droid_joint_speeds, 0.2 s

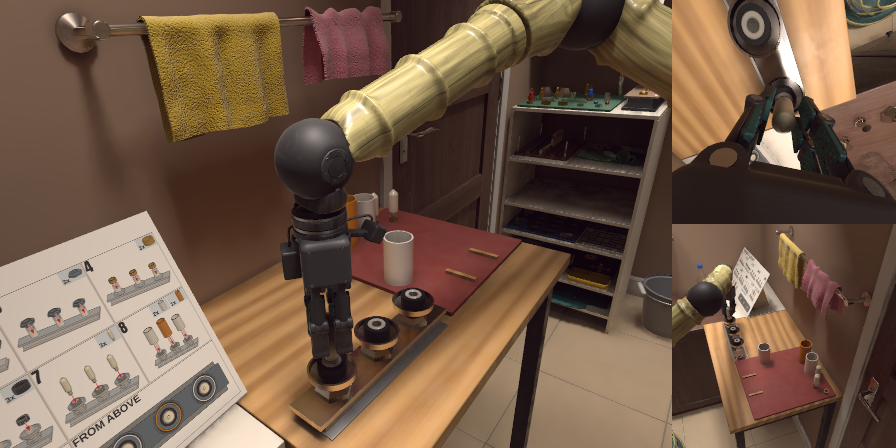R joints 123 5 62 88 -54 -71 26, 715 180 956, 0 0 -100, -67 74 0, 33. Torso joints 500. Camera 444 556 1315, 50 -76 -41, -85 -53 -6

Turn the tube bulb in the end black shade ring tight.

[-0.18, 0.11, 0.27, 0.01, -0.27, -0.20, -1.88, 0.71, -0.007]
